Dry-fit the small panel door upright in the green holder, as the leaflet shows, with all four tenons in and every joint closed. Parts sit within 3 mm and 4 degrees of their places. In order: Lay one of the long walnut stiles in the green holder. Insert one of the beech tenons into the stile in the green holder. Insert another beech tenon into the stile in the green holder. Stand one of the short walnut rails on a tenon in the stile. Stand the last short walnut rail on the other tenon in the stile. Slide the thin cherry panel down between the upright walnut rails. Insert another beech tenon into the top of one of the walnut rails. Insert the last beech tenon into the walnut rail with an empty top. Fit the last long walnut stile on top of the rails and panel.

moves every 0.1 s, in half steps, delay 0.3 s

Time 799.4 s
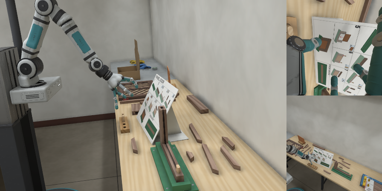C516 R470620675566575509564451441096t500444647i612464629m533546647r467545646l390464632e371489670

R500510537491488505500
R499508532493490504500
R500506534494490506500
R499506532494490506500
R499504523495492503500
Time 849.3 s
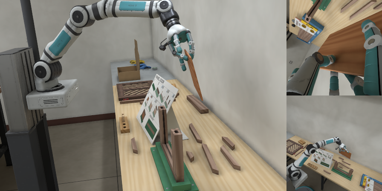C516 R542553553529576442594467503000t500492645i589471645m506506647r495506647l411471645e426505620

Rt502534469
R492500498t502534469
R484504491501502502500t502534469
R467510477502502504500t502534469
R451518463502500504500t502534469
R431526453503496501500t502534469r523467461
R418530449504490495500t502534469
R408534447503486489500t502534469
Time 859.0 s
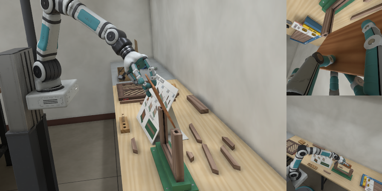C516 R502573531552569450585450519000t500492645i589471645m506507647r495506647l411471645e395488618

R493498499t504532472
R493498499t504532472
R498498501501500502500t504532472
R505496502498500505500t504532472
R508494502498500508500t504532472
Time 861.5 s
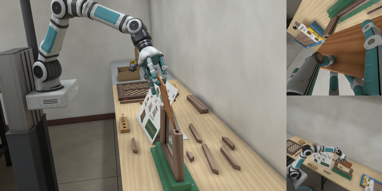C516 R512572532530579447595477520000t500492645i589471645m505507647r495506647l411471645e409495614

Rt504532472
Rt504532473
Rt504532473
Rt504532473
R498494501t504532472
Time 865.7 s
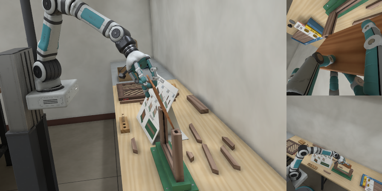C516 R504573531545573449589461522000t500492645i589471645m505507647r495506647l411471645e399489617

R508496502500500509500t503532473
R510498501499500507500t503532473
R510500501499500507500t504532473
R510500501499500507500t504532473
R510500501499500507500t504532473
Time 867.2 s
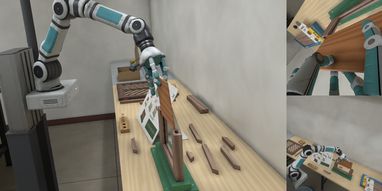C516 R513573532527580447596483523000t500492645i589471645m506507647r495506647l411471645e411496614

R509500500499500507500t504532473
Rt504532473
R500500500501500502500t504532473
Rt504532473
Rt504532473
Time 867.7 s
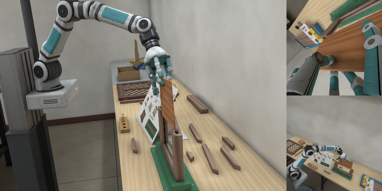C516 R516573533522581446597489523000t500492645i589471645m506507647r495506647l411471645e415499613

Rt504532473
R497498499t504532473
R497496499t504532473
R495492498503500496500t504532473
R490490499503500494500t504532473
R480488497505500488500t504532473
R475488495507500483500t504532473
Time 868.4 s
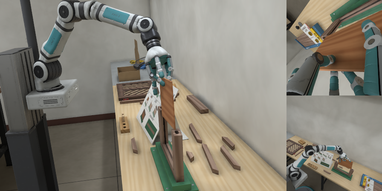C516 R516573533522582446597489523001t500492645i589471645m506507647r495506647l411471645e415499613

R470490496509498479500t504532473
R469492497513498477500t504532473
R465494494512500475500t504532473
R465494494512500475500t504532473
R469494497511498478500t504532473
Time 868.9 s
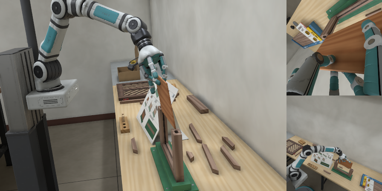C516 R510571531535581452594472522001t500492645i589471645m506507647r495506647l411471645e405493614

R473492496510498481500t504532472
R480494497507500487500t504532473
R486496499504500491500t504532473
R491498500t504532473r525465453
Rt504532473
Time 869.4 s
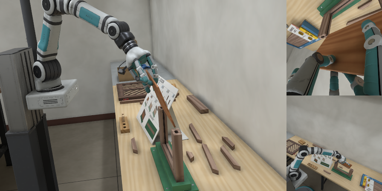C516 R503570530550577460587454519001t500492645i589471645m506507647r495506647l411471645e397489616

Rt504532473
Rt504532473
R498498501497502499500t504532473
R497502504490506499500t504532473
R497504506485508497500t504532473
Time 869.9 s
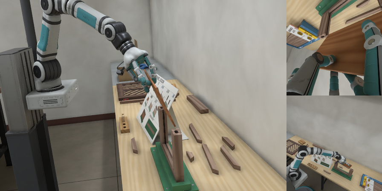C516 R503570530551576460586452519000t500491645i589471645m506507647r495506647l411471645e396488616

R497506506486506496500t504532473
R497506504t504532473
R496506502t504532473
R496506500t504532473
R496502500t504532473
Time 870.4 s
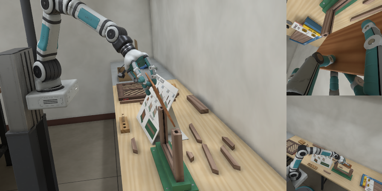C516 R503572531551571451586452519000t500491645i589471645m506507647r495506647l411471645e396488618

R494500501t504532473
R492500502t504532473
Rt504532473
R493498499t504532473
Rt504532473
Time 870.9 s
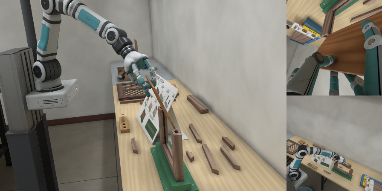C516 R502573531551571451586452519000t500491645i589471645m506507647r495506647l411471645e396488618

R498498501499500503500t504532473
R505496502499500507500t504532473
R508494502500500509500t504532473
R508496502500500509500t504532473
R508494502499500507500t504532473
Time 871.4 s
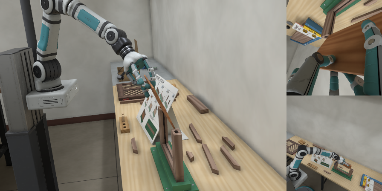C516 R502573530549572451587454520000t500491645i589471645m506507647r495506647l411471645e396488617

R510494501498500508500t504532473
R510494501498500508500t504532473
R508496502499500507500t504532473
R508494502499500507500t504532473
R509494504499500507500t504532473
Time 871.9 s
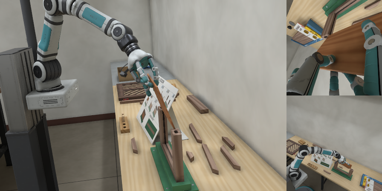C516 R505573531543575450590462520000t500491645i589471645m506507647r495506647l411471645e400490616

R509496504499500507500t504532473
R508498502498500508500t504532473
R510498501498500508500t504532473
R511498503500500509500t504532473
R511500503500500509500t504532473
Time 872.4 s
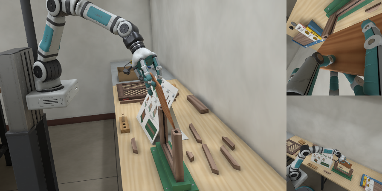C516 R508572531538578450593468520000t500491645i589471645m506507647r495506647l411471645e403491616

R510500501499500507500t504532473
R508500502499500507500t504532473
R509502504498500508500t504532473
R511500503498500508500t504532473
R510500501499500507500t504532473
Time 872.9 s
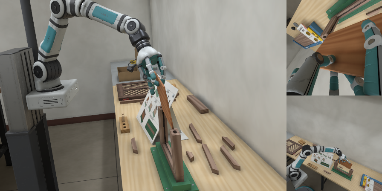C516 R511572532531580449595476520000t500491645i589471645m505507647r495506647l411471645e408494614

R508498502499500507500t504532473
R508498502498500508500t504532473
R509500504498500508500t504532473
R511500503498500505500t504532473
R508500502498500505500t504532473
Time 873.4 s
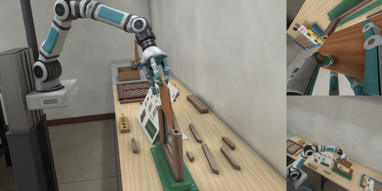C516 R514573532525582449597484521000t500491645i589471645m505507647r495506647l411471645e412497613

R504500503498500505500t504532473m478475473
R501498502t504532473
Rt504532473
Rt504532473
Rt504532473
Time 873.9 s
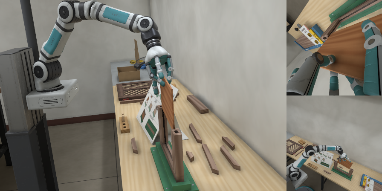C516 R516573532521583448597489521000t500491645i589471645m505506647r495506647l411471645e416500613

Rt504532473
Rt504532473
Rt504532473
R498500501t504532473
R498506501t504532473
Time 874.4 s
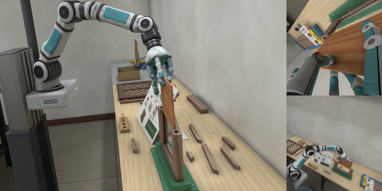C516 R516573532521583448597489521000t500491645i589471645m506507647r495506647l411471645e416499613

R496516502t504532473
R496524502t504532473
R498532501t504532473
R498540501t504532473
R498544501t504532473
R498544501498500501500t504532473
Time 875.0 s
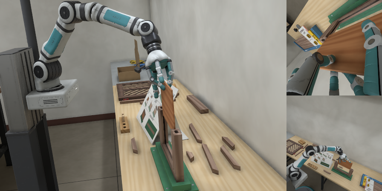C516 R516579532521583448597489521000t500491645i589471645m506507647r495506647l411471645e417500612

R498544501t504532473
R497544504t504532473
R496544502t505532473
R496544502500500500500t505532473
R498544501t505532473
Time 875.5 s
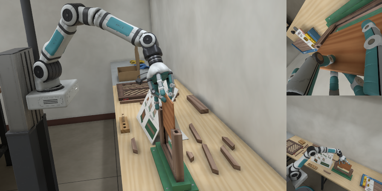C516 R516592532520582447597489521000t500491645i589471645m506507647r495506647l411471645e420503611

R498544501498500501500t505532473
R498540501t505532473
R498534501t505532473
R498524501t505532473
R496516502t505532473
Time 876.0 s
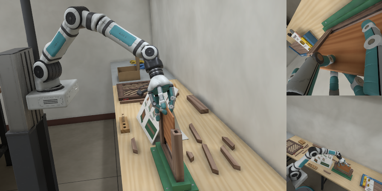C516 R516605532520582446597490521000t500491645i589471645m506507647r495506647l411471645e423507609

R496508502t505532473
Rt505532473r525465454
Rt505532473
Rt505532473
Rt505532473
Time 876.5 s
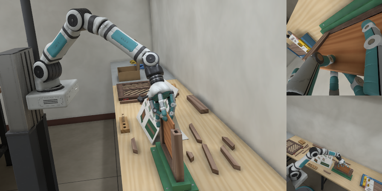C516 R516609532520582446597490521000t500491645i589471645m505507647r495506647l411471645e425509608

Rt505532473
Rt505532473
R498498501501500502500t505532473
R498500501t505532473
R498504501t505532473
R498506501t505532473
R498506501498500501500t505532473
R496506502t505532473
R497508504t505532473
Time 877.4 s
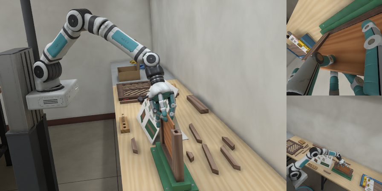C516 R516610532519583447597491521000t500491645i589471645m505507647r495506647l411471645e425510608

R498508501t505532473
R498506501t505532473
R496504502t505532473
Rt505532473
Rt505532473
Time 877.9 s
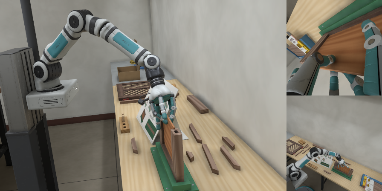C516 R517613532519582446597492521000t500491645i589471645m505507647r495506647l411471645e426511608

Rt505532473
Rt505532473
R497504499t503524482m484481482r520472470
R497502499t501508496m495494496r507490493
R496498500t500499500m500501500r500501500
R497486499
R496472502t500499499m500500499r500500499
R495452512501500497500t500500499
R494440526503500496500t500498499m501501499r499501499
